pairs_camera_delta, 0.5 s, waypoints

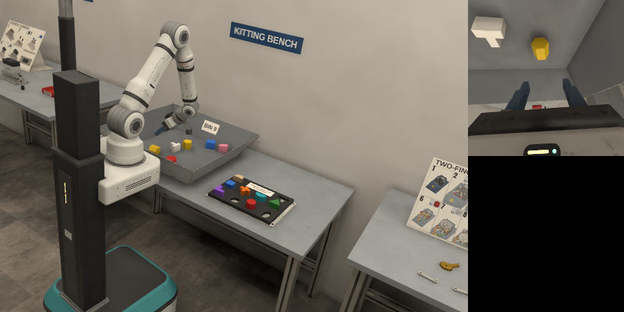R -363 -124 1970, -71 44 54, -41 35 -84, 61. Base. Camera 945, 13 -89 -44

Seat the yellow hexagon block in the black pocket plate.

position x=-30 y=+30 z=+41 rotation rx=+0.3 ry=+0.2 rz=+0.7 | base forward=+0 left=+0 turn_left=+0.0
